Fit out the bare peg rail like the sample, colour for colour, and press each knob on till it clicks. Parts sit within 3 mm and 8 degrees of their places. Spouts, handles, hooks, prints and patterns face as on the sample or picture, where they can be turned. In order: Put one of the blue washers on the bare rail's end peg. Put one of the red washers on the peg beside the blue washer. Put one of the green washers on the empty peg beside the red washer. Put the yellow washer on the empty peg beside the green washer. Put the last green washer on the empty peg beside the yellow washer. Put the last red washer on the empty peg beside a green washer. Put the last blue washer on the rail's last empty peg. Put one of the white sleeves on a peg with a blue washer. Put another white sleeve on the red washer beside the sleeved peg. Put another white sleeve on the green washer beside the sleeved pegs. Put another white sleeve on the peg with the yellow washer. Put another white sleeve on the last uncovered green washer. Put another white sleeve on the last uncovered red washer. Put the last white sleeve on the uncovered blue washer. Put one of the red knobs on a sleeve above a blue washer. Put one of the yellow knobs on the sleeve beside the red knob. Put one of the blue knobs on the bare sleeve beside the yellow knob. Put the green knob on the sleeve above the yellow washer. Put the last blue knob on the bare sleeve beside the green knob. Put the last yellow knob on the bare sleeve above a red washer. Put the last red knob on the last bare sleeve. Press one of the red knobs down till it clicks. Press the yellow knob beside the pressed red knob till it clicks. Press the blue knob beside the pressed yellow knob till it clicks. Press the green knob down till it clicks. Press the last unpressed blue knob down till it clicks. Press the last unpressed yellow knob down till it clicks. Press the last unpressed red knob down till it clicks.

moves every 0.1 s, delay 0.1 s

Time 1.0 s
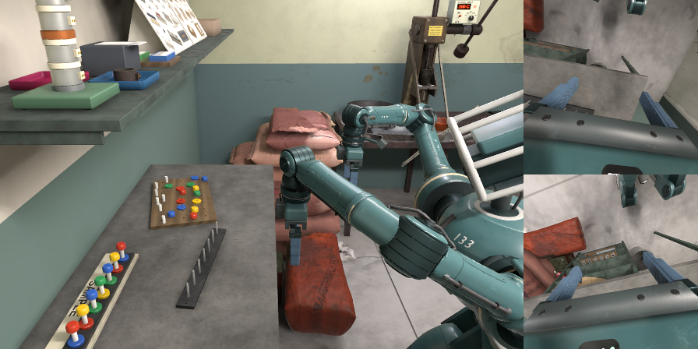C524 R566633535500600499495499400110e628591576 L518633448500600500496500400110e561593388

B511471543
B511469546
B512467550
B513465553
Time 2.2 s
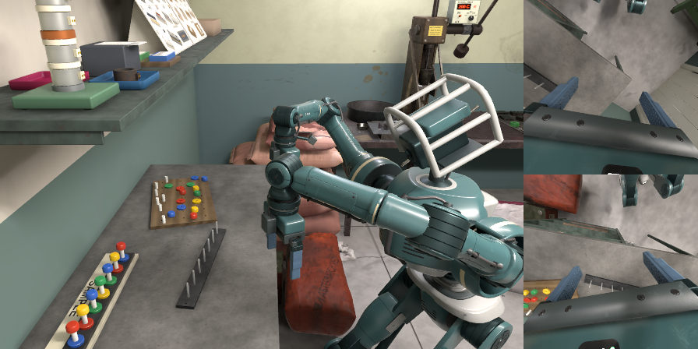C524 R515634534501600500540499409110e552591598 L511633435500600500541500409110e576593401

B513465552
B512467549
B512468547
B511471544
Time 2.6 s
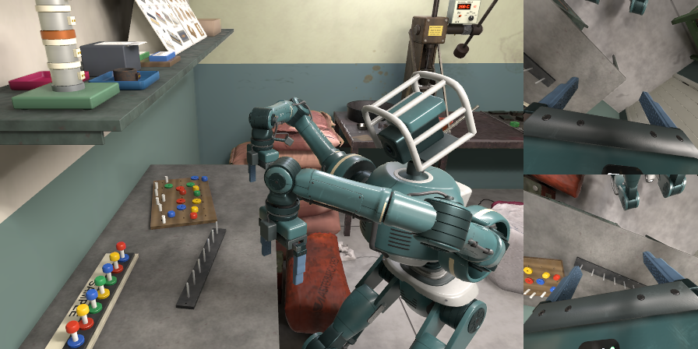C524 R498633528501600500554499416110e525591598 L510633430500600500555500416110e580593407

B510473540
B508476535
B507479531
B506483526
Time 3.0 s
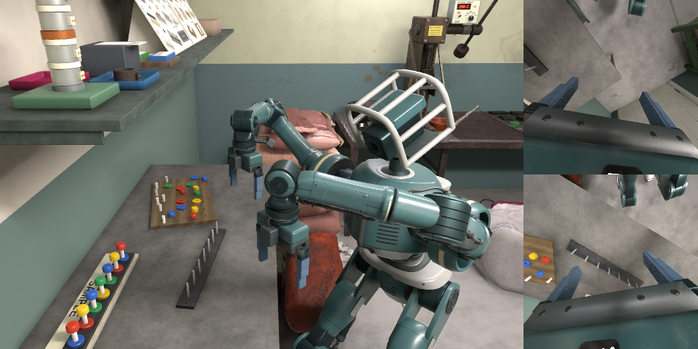C524 R486633522501600500564499423110e504591594 L510633425500600500565500424110e582593411

B505486522
B504489517
B503492511
B501496505
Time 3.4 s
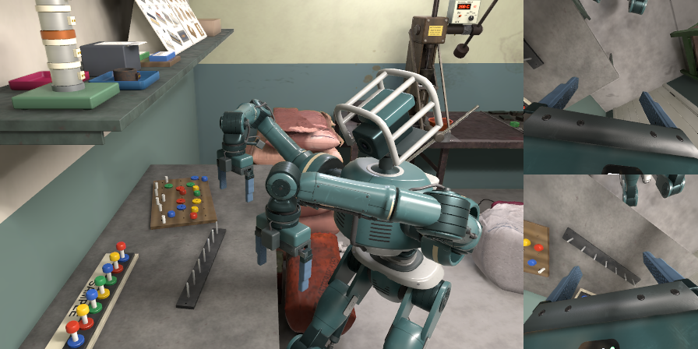C524 R480634518501600500569499428110e492591591 L510633423500600500570500428110e583593414

hold
hold
hold
hold
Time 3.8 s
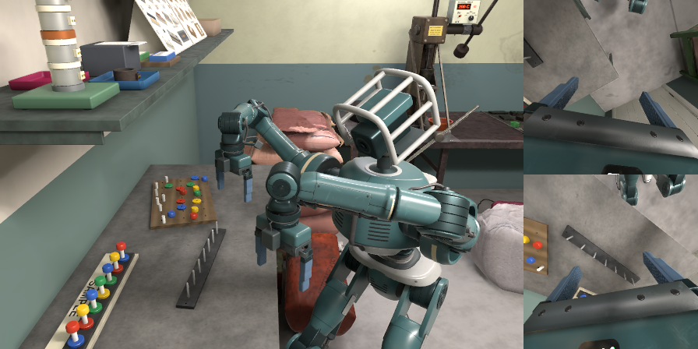C524 R479633517501600500570499429110e491591591 L511633423500600500570500429110e583593415

hold
R499499501500501500500
R496499502500504501500
R493498504499508501500
R490496506498513501500
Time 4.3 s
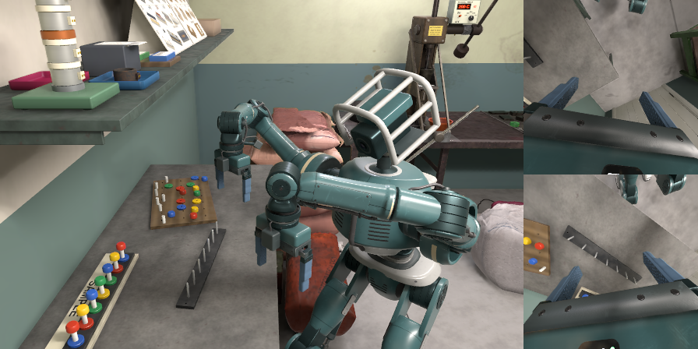C524 R478633518500600500567500426110e491591591 L510633423500600500570500429110e583593415

R486495508498517502500
R483494511497521503500
R481494514497525503500e506504511
R479494517496529502500e508504511
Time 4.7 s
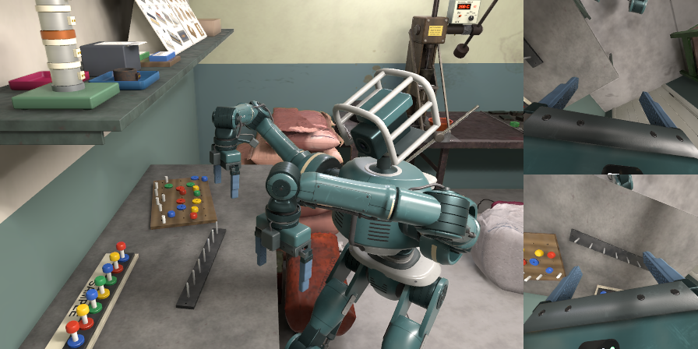C524 R472631521497600496549498413110e492593594 L510633423500600500570500429110e583593415

R476493520496532502500
R474493523495535502500
R473494526494538501500
R473496529493540501500
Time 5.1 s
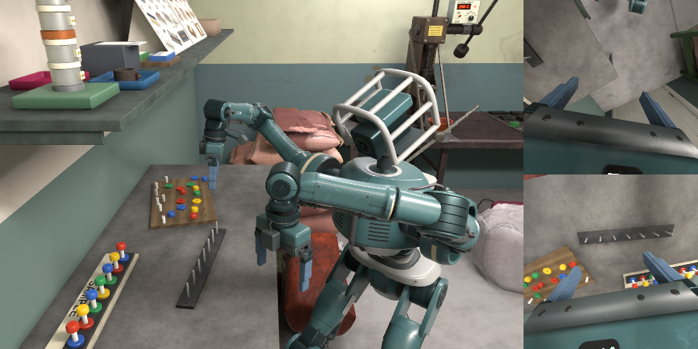C524 R461628531491599492496492400110e495596599 L510633423500600500570500429110e583593415

R473498533493543500500
R474500534493545499500
R474502536493547498500e505515512
R475505537492548497500e503518512
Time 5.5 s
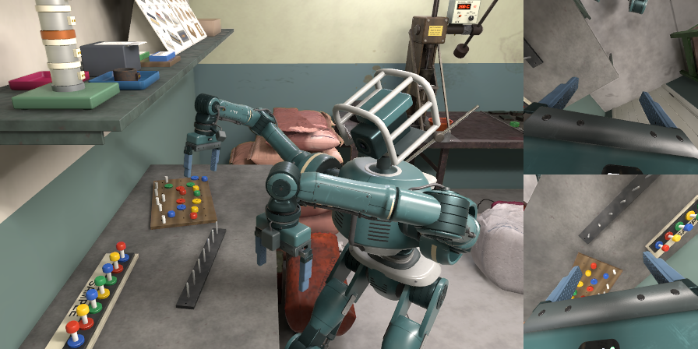C524 R449627545486598489437482425110e498602606 L510633423500600500570500429110e583593415

R477508538492548496500e502519511
R478511537492548495500e501519509
R479514536492549495500e501520508
R481516535493549494500e499520506
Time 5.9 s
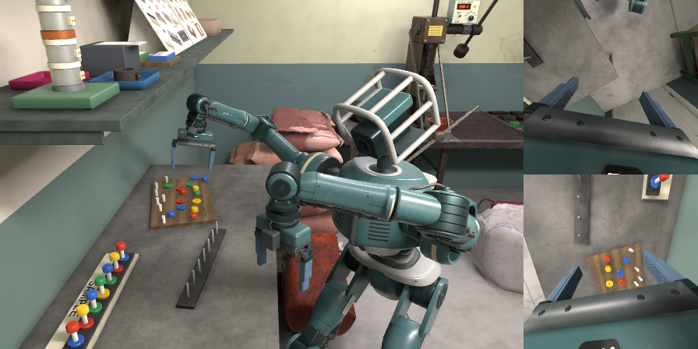C524 R439631561484598487402482488110e499611610 L510633423500600500570500429110e583593414

R483518534494549493500e497520504
R485520531494547493500e497518503
R486521528495545493500e497517502
R488520526496544493500e494518500
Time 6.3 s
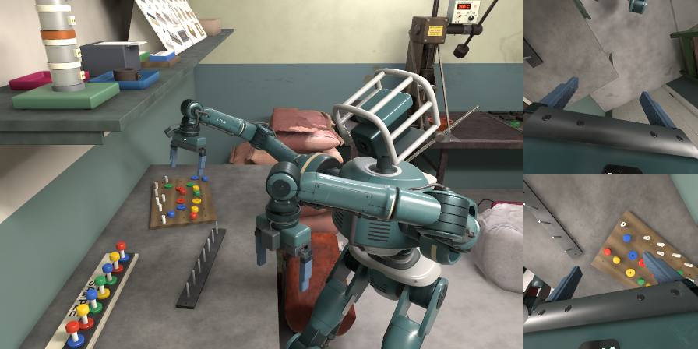C524 R432638574485598488413493550110e498619612 L510633423500600500570500429110e583593415

R489520523497543493500e492517498
R490520520498541493500e492513497
R491520517499539493500e494511497
R492518515500537494500e492510496
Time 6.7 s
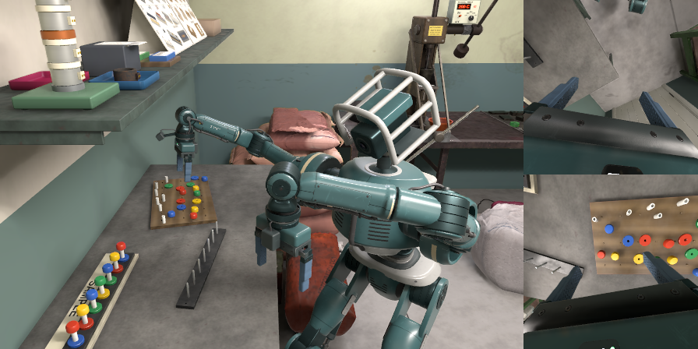C524 R426648585490599491467505594110e495626612 L510633423500600500570500429110e583593415

R493516514501534494500e494510496
R494513512501531495500e494508496
R495512510501528496500e493506496
R496510508502525497500e495506497
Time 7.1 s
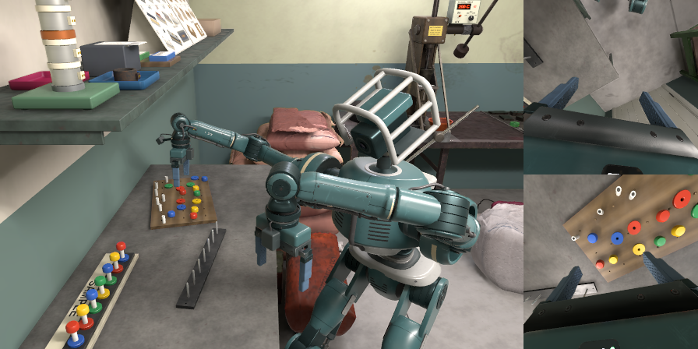C524 R423654590495600495517506598110e492630610 L510633423500600500570500429110e583593415

R497509507502522497500e495505497
R497507506502519498500e496503497
R497506505502516498500e495501497
R498504504502512498500e498502498
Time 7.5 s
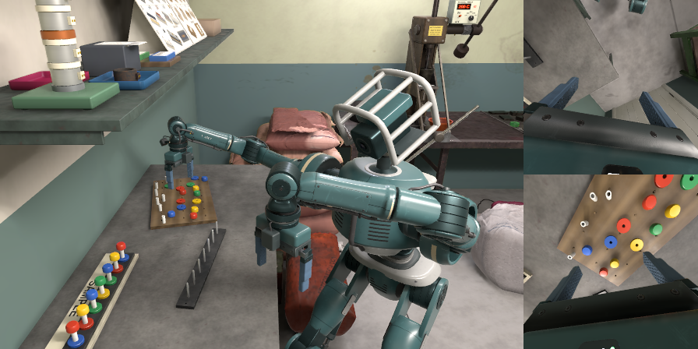C524 R422658593499600498547502588110e490632609 L510633423500600500570500429110e583593415

R499503503501509499500e498502499
R499502502501506500500
hold
hold
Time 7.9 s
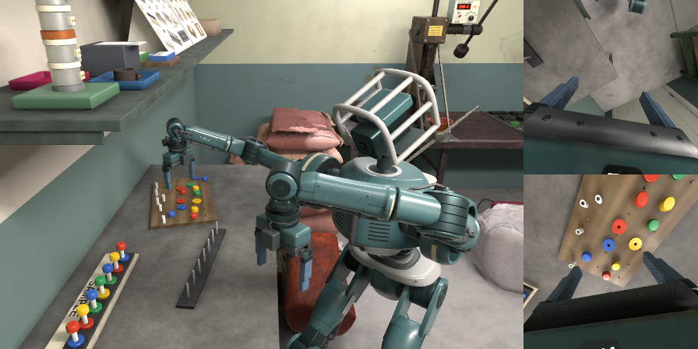C524 R421659595500600500557500582110e489633608 L510633423500600500570500429110e583593415

R500501500500500500476
R499506499
R498514499500500500460
R497525499500500500460
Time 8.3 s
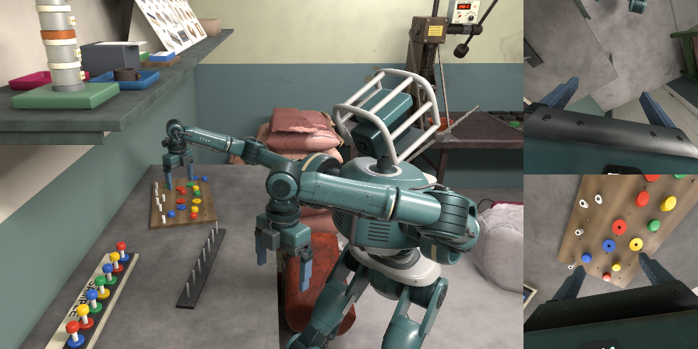C524 R421661594500600500557500582091e490633608 L510633423500600500570500429110e583593415

R497533499500500500460
R498529499500500500467
R499519499
R500509499
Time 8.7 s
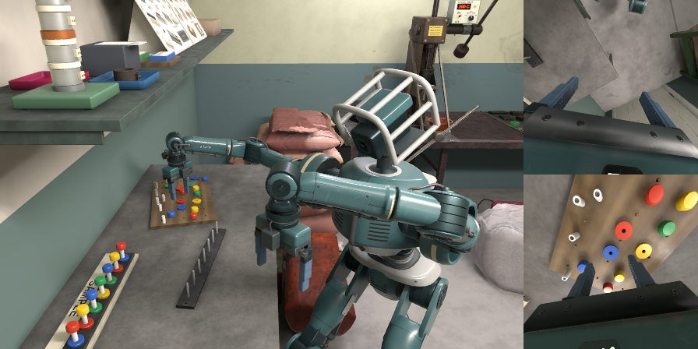C524 R420672594500600500557500582060e491633609 L510633423500600500570500429110e583593415

hold
hold
hold
R500502501
R500506501
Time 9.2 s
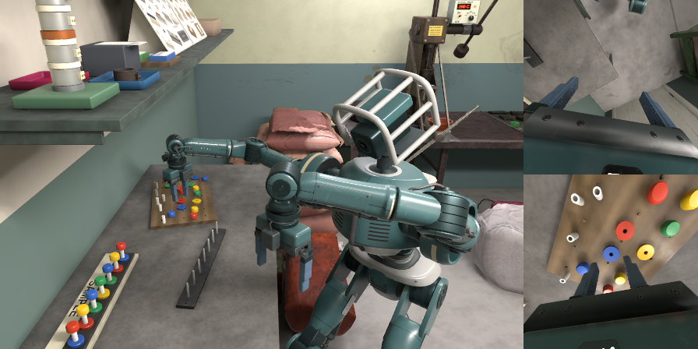C524 R420675594500600500557500582045e492633610 L510633423500600500570500429110e583593415

R500512500
R500517500
R500519501
R500517500
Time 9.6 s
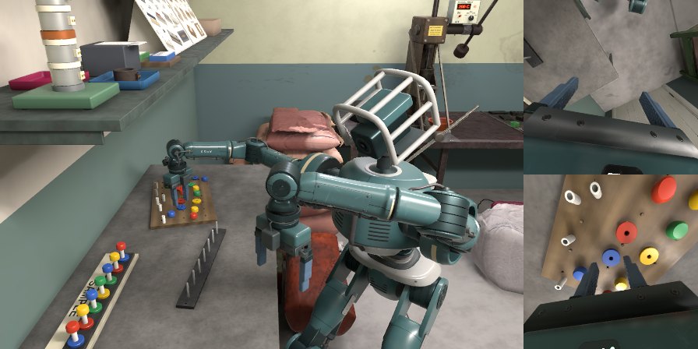C524 R420680594500600500557500582045e492633610 L510633423500600500570500429110e583593415

R500512500
R500508500
R500504500
hold
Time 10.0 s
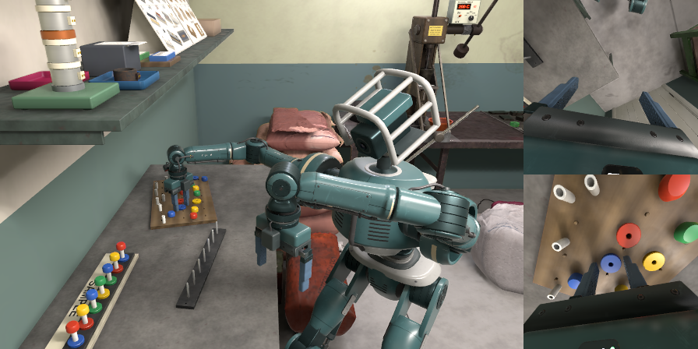C524 R420685594500600500557500582045e493633611 L510633423500600500570500429110e583593415

hold
R500500500499499500484
hold
R500500500500500500500
hold
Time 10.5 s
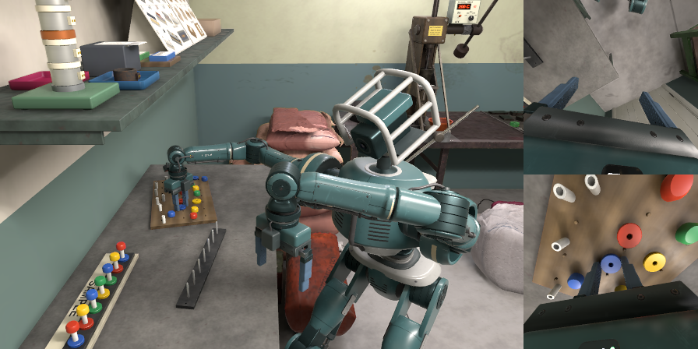C524 R420685594500600499557500582034e493633611 L510633423500600500570500429110e583593415

R500499500
R501494500
R502488498
R508481490500498500500
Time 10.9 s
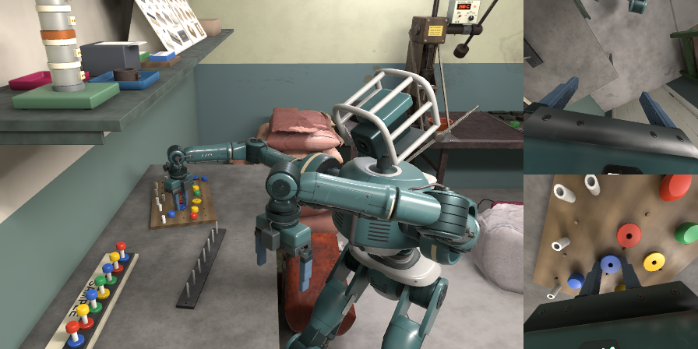C524 R420684594500600500557500582034e493632611 L510633423500600500570500429110e583593415

R516477482500496500500e507501506
R525481472500495500500e511503508
R532488466500493500500e512503509
R534492463500492499500
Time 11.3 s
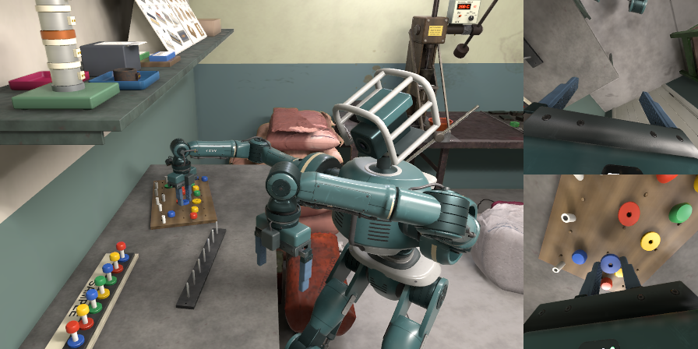C524 R425677588499600500554500584034e496633613 L510633423500600500570500429110e583593415

R534492462500492499500
R535492461499493499500
R535492461499493500500
R535492461499492500500
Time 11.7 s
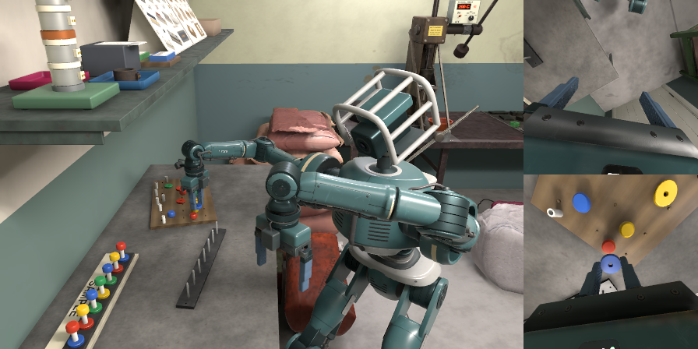C524 R442672570500600500543500591034e500633615 L510633423500600500570500429110e583593415

R534493461500492499500
R531495465500493499500
R526499470500494499500e490503495
R517505481499496499500
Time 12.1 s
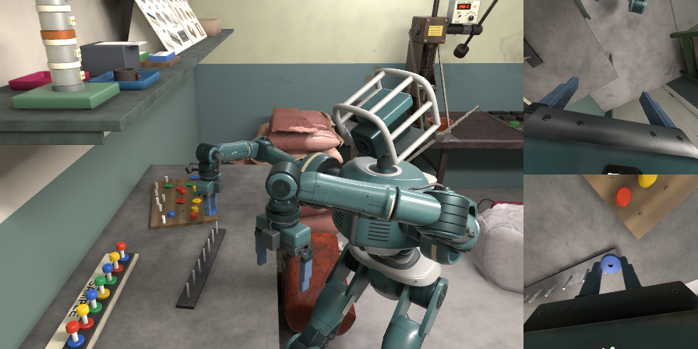C524 R455670556499600500533500594034e498632614 L510633423500600500570500429110e583593415

R507510491
R502508498
hold
hold
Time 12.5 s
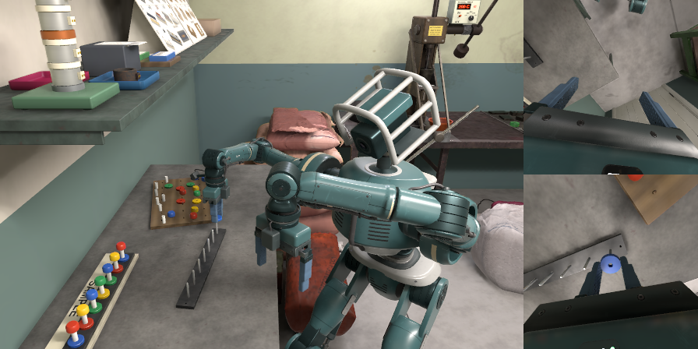C524 R461672549500600500529500596034e497633613 L510633423500600500570500429110e583593415

R498502501
R497505501
R498508501
R499509500
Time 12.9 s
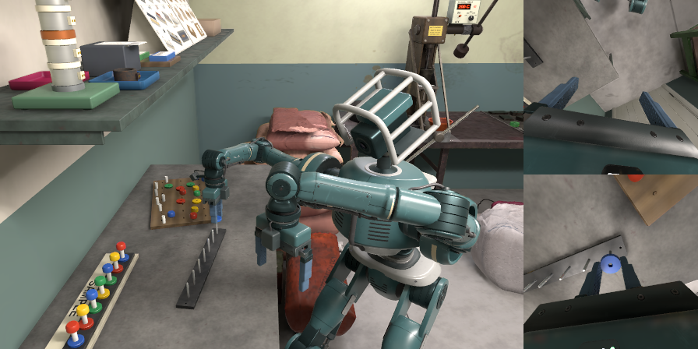C524 R460673550500600500529500596034e497633613 L510633423500600500570500429110e583593415

R500513500
R499519500501500501500
R500521500
R500520500
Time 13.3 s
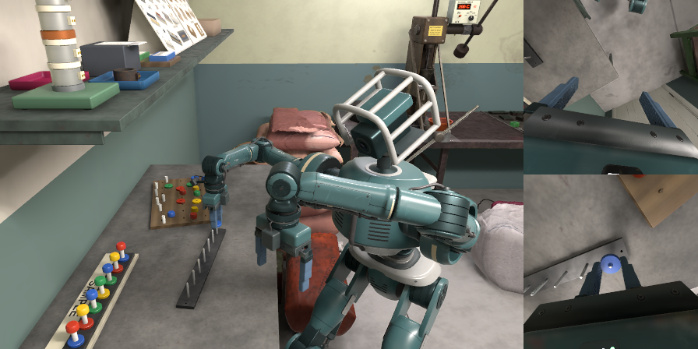C524 R460679550500600500529500596034e497633614 L510633423500600500570500429110e583593415

R500515500
R500510500
R500505500
hold
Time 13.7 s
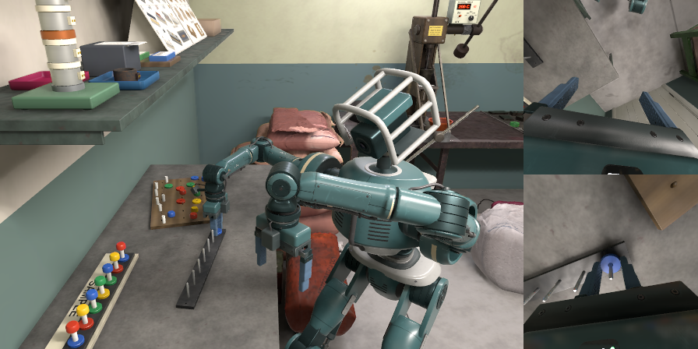C524 R460685550500600500529500596034e498632614 L510633423500600500570500429110e583593415

hold
R500499500500500500511
R500498500
R500494500
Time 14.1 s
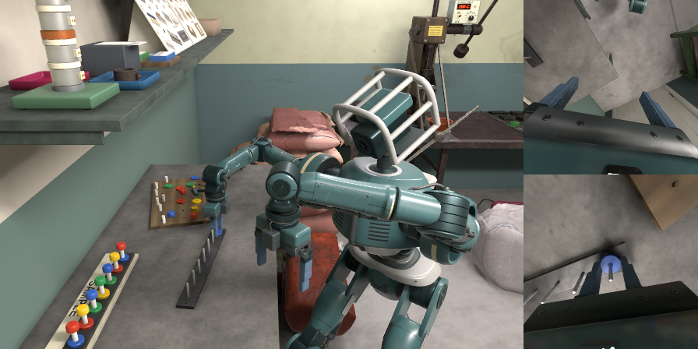C524 R460686550500600500529500596039e498632614 L510633423500600500570500429110e583593415

R500488500
R500477500
R498468502
R492467511499501499500e499504500
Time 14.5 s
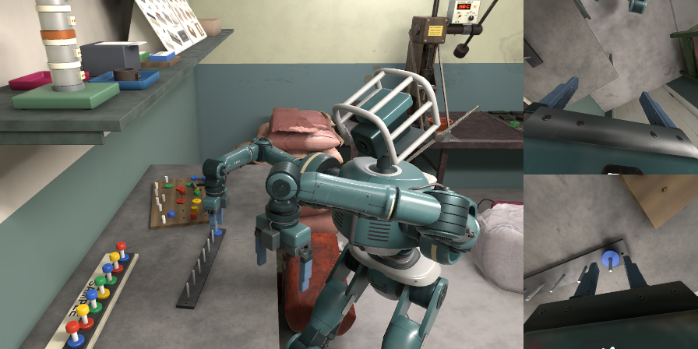C524 R460679550500600500529500596045e498632614 L510633423500600500570500429110e583593415

R484472522500503499500
R477485532500505500500
R473497538500505500500
R470503542500505500500
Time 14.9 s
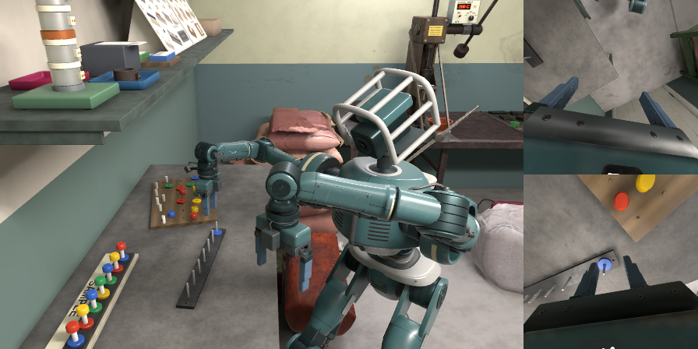C524 R452669560500600499534501594045e499633615 L510633423500600500570500429110e583593415

R469504542501505500500e503501502
R469504541501505500500e500502500
R470503540500505500500e496501498
R470503541500506500500
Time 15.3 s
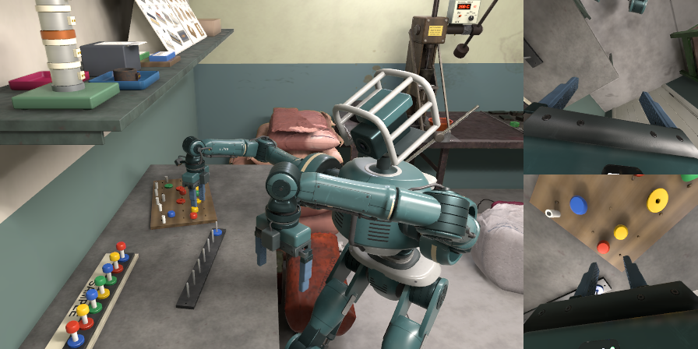C524 R440671576501600500540500592045e501633616 L510634423500600500570500429110e583593415

R470504541501506501500
R469504541501505501500
R469503540501505500500
R472504536500505500500
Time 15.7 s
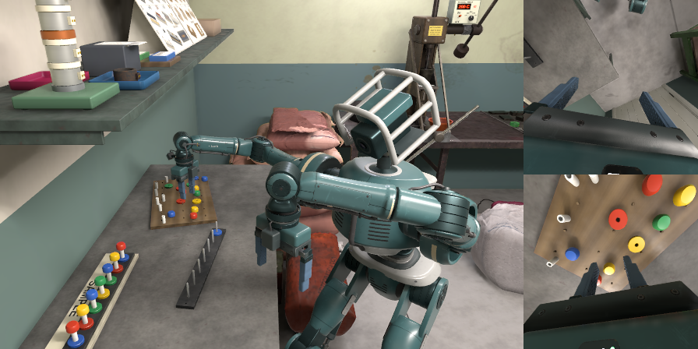C524 R427672593501600499547500588045e497633614 L510633423500600500570500429110e583593415

R476505530500504501500
R485508520501503501500
R493510509
R497507502
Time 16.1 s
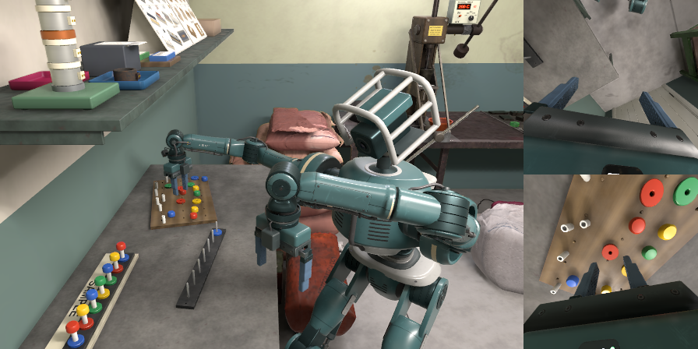C524 R417675607501600499553500585045e491632609 L510633423500600500570500429110e583593415

hold
hold
hold
R500504499
R500510499
